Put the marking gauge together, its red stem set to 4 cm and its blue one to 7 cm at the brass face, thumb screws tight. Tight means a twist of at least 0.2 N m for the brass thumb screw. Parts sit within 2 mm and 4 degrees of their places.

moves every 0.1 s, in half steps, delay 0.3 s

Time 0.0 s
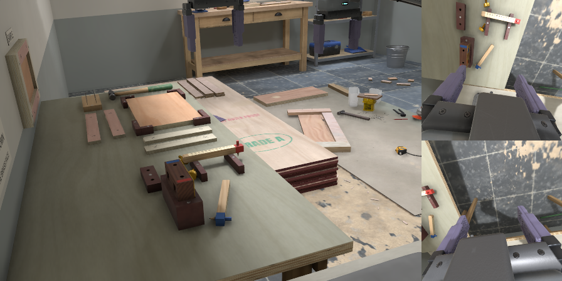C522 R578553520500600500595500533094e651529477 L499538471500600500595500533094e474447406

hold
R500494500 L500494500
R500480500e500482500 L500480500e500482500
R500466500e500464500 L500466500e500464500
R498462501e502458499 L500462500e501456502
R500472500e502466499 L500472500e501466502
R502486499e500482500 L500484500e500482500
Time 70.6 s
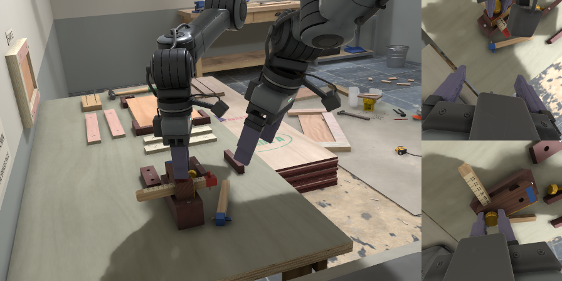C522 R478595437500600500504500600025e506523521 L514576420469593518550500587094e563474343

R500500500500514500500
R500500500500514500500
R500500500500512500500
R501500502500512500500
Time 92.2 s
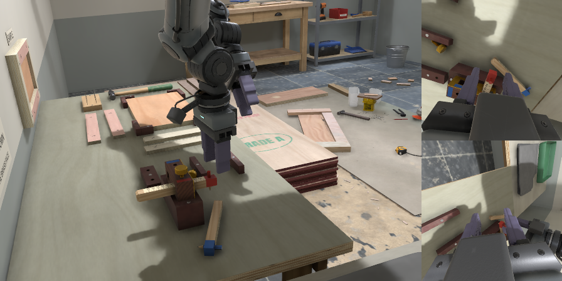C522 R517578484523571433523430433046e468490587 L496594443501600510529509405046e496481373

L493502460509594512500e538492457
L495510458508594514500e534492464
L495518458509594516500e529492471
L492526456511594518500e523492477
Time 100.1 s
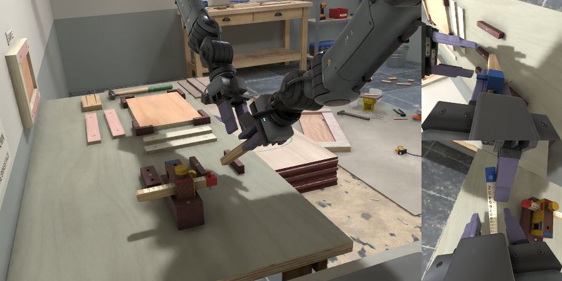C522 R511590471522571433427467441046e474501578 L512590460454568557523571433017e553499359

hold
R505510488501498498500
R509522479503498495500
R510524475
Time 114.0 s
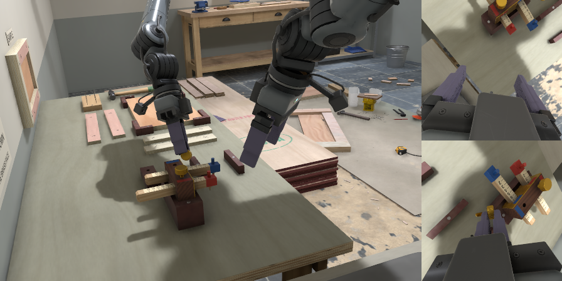C522 R476597468516580442476446419011e467500572 L516576418468593517547500588094e565472342

R493464467452518523500
R492468469453518525500
R492472471453520525500
R495474472455520525500
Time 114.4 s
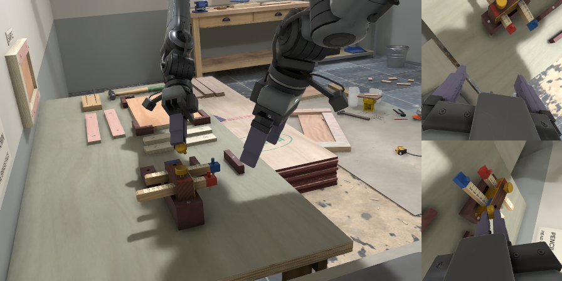C522 R474588461495555417478418447011e478504579 L516576418468593517547500588094e565472342

R496480476457520524500
R495490481459520524500
R497500488466518520500
R500510494475514515500
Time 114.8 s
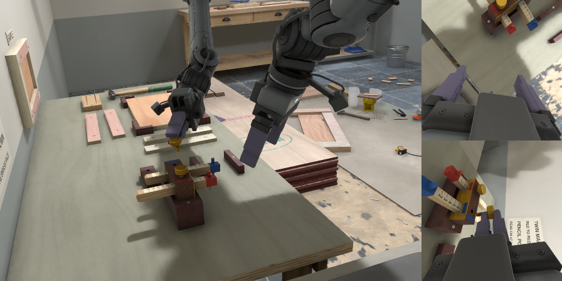C522 R472583455475522406490403480011e491513574 L516576418468593517547500588094e565472342

R499522498
R499528498496502501500
R498520501
hold
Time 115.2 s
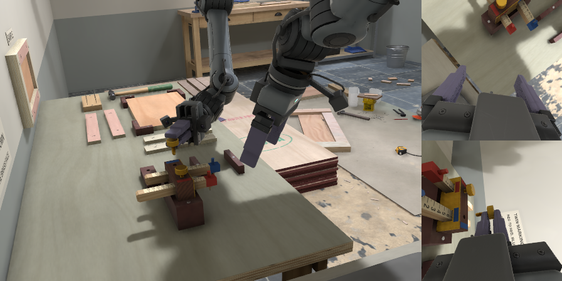C522 R472585453464500407500400500011e502520563 L516576418468593517547500588094e565472342

hold
hold
R499506498
R501512498
R502514499
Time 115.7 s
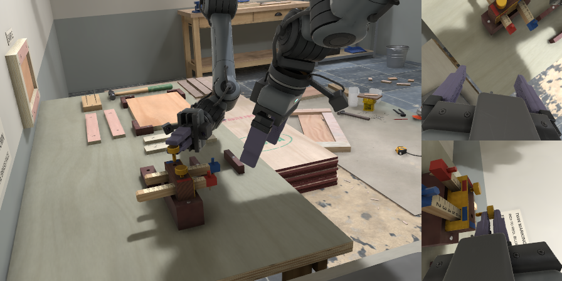C522 R472587453464500407500400500011e503521561 L516576418468593517547500588094e565472342

R501516502
R500510500
hold
hold
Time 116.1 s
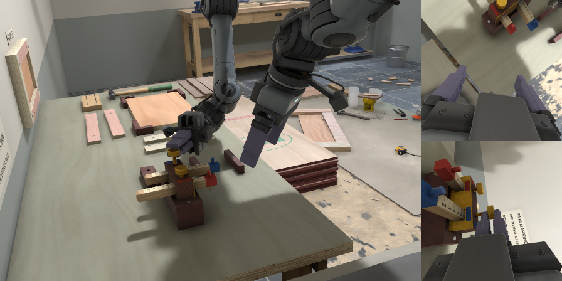C522 R472590453464500407500400500011e504522558 L516576418468593517547500588094e565472342

R500500500500500500510
R500500500500500500509
hold
hold
R501500504
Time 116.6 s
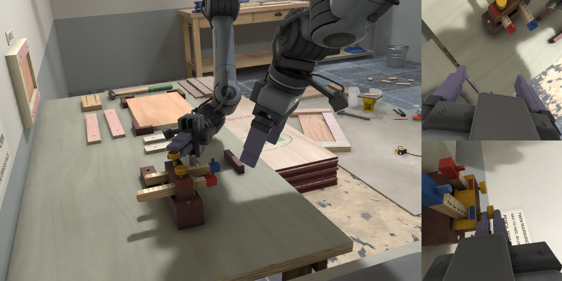C522 R472591453464500407500400500012e505522557 L516576418468593517547500588094e565472342

R509500526
R518500549503500503520
R520500551514498513500
R513502532526498526500e470480541
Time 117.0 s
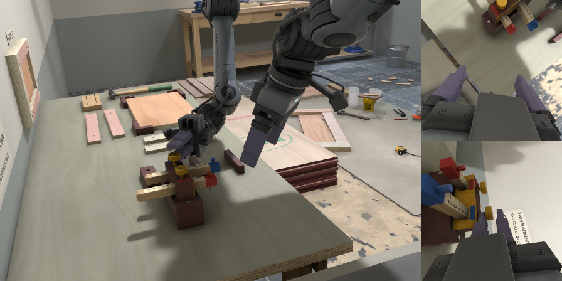C522 R473591455464500407500400500020e505522559 L516576418468593517547500588094e565472342

R503500510540496541500e452476536
R499500498551492550500
R498500494555486551500
R500498492555482551500
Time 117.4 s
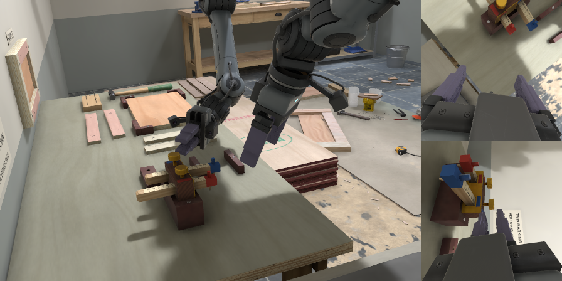C522 R476591462464511407519404481034e499518568 L516576418468593517547500588094e565472342

R497496488555476551500
R497496488557472551500
R495496489555468549500
R499496488554464545500
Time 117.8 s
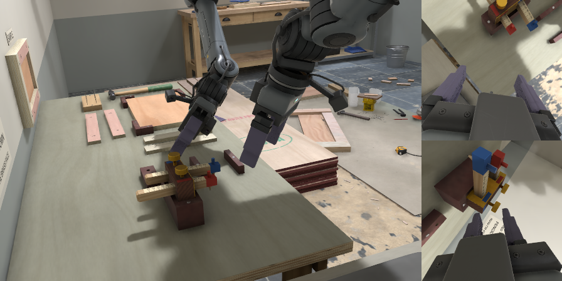C522 R476590461467536413557434451040e487512573 L516576418468593517547500588094e565472342

R497496488553460544500
R497496488553458542500e441476475
R496496486550454538500
R496494486549450534500
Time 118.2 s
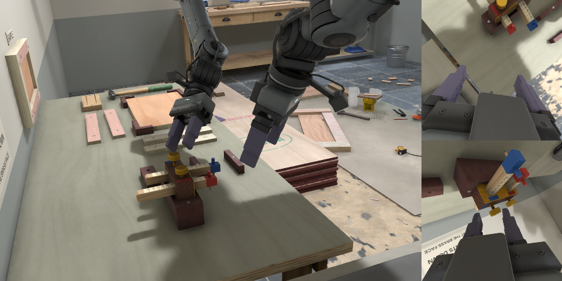C522 R475589458472560425587482453040e476507571 L516576418468593517547500588094e565472342

R497494488548446531500
R497494488547444529500
R497494488546442525500
R497494488545438521500
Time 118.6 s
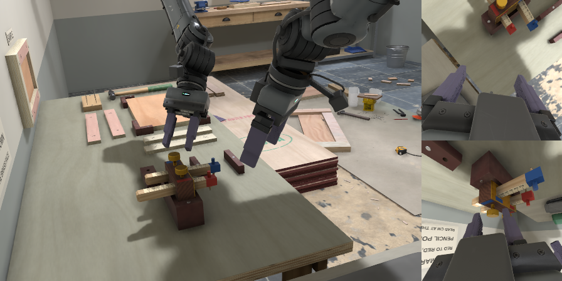C522 R474588455478578441597520490040e463501563 L516576418468593517547500588094e565472342

R497494490544436517500
R497496490543436513500
R499496490541434507500
R500496492540432504500
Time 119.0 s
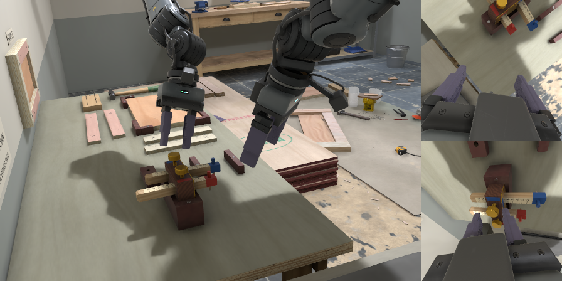C522 R473587453485591462584532543040e453496548 L516576418468593517547500588094e565472342

R500498494537432500500
R503502495536434496500
R503510497529446494500
R502518499519462495500
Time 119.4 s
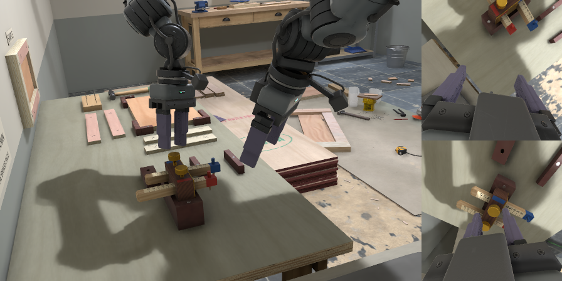C522 R473586452494599485548516586040e449490527 L516576418468593517547500588094e565472342

R503532503511480495500
R502540501
R502526499500500500500
R500508500
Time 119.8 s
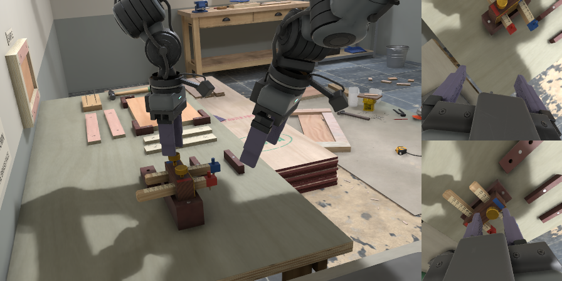C522 R473590452500600500519500598040e450488514 L516576418468593517547500588094e565472342

hold
hold
R502502499500500500494e496490493
R504502499500500500460e495486489
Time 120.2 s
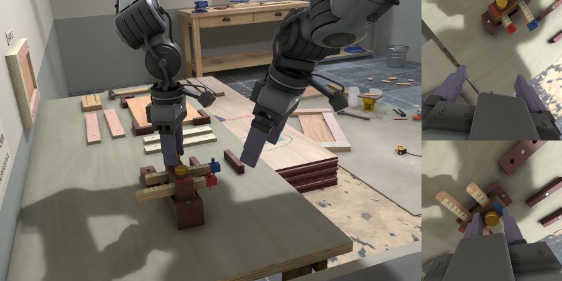C522 R473594451500600500519500598040e452489513 L516576418468593517547500588094e565472342

hold
hold
hold
hold
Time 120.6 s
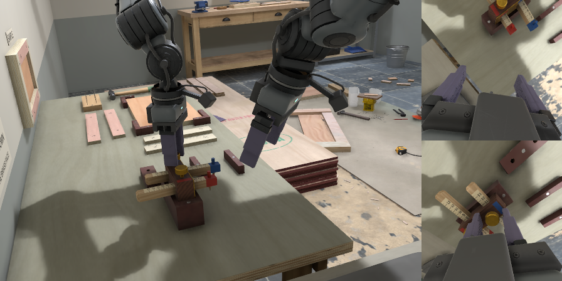C522 R474594451500600500519500598040e451487511 L516576418468593517547500588094e565472342

hold
R500500500500508500500
R500500500500546500500
R500500500500586500500
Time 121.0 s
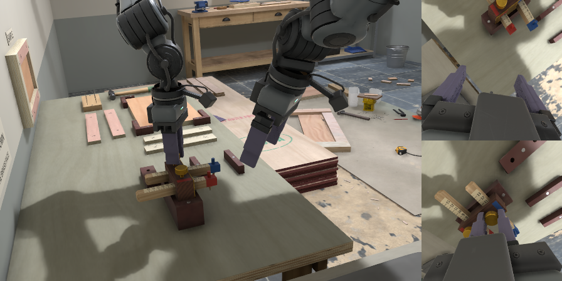C522 R474594451500600500519500598025e451487512 L516576418468593517547500588094e565472342

R500500500500606500500
R500500500500610500500
R500500500500610500500
R501500502500608500500
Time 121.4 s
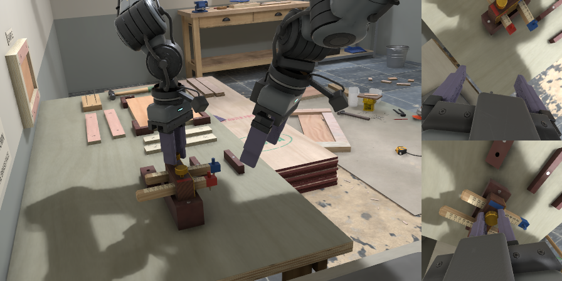C522 R474594451500600500568500573025e454493515 L516576418468593517547500588094e565472342

R501500502500608500500
R501500502499610498500e531536523
R502500501499610498500
R502500501500608500500
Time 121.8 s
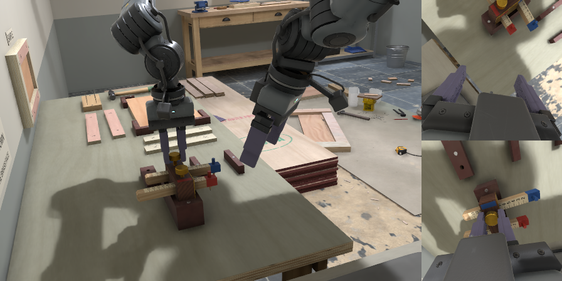C522 R473594451499600500600501499025e459500519 L516576418468593517547500588094e565472342

R502500501499608498500
R502502501499610498500
R504502501499610498500
R504500501499608498500
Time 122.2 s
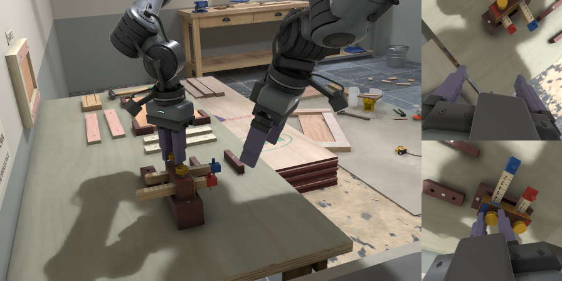C522 R473594451499600500566500425025e466507523 L516576418468593517547500588094e565472342

R504500499499608498500e547532506
R506502498499610498500
R506502498499610498500
R505500496499608498500
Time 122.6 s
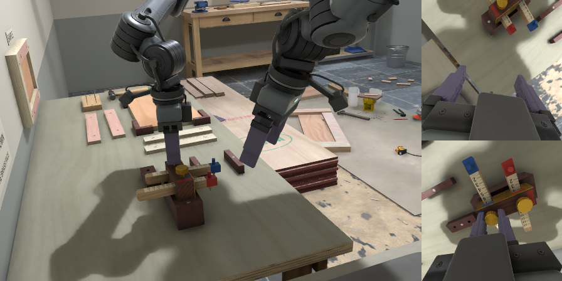C522 R473594452499600500489500401025e475513526 L516576418468593517547500588094e565472342

R505500496499608498500
R503500497499610498500
R503502497499610498500
R503500495500608500500
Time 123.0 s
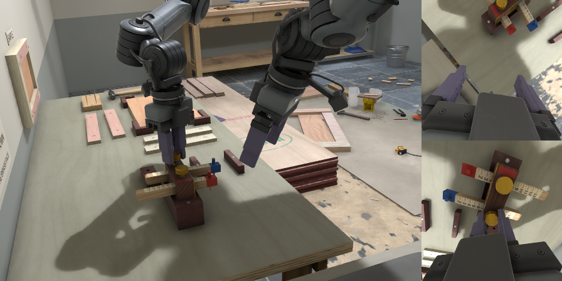C522 R473594452499600500419499442025e486519527 L516576418468593517547500588094e565472342

R503500495500608500500
R501500496500610500500
R501500496500610500500
R501500498500610500500
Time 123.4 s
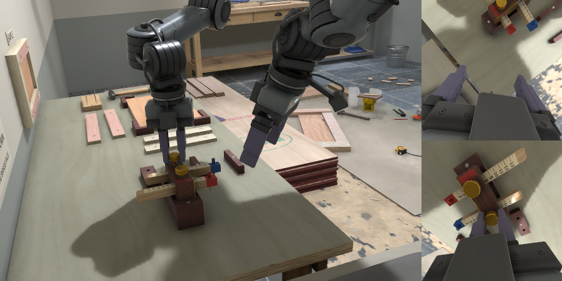C522 R473594452500600500402500521025e499523528 L516576418468593517547500588094e565472342

R501500498500608500500
R499500498500608500500
R499500498500608500500
R500500500500608500500
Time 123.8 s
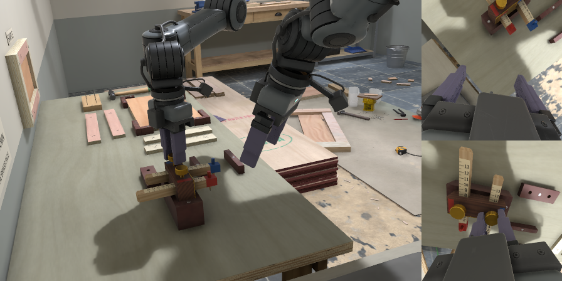C522 R474594452500600500451500587025e508525531 L516576418468593517547500588094e565472342

R500500500500608500500
R500500500500602500510
R500500500500562500500
R501500502500520500500
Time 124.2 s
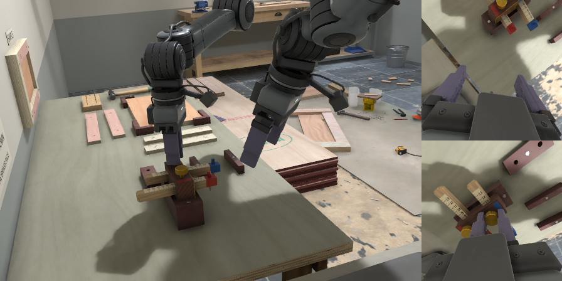C522 R473594451500600500531500595025e513525532 L516576418468593517547500588094e565472342

hold
hold
hold
hold
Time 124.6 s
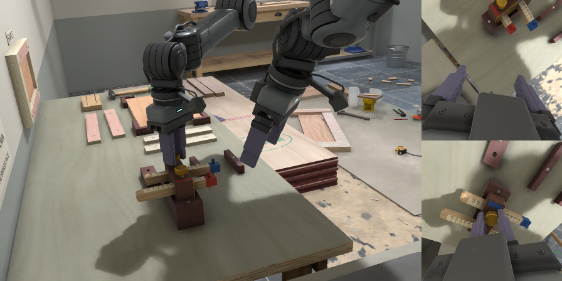C522 R473594451500600500557500582025e513525531 L516576418468593517547500588094e565472342

R500500500
R499500498500492500500
R499500498500454500500
R500500500500412500500
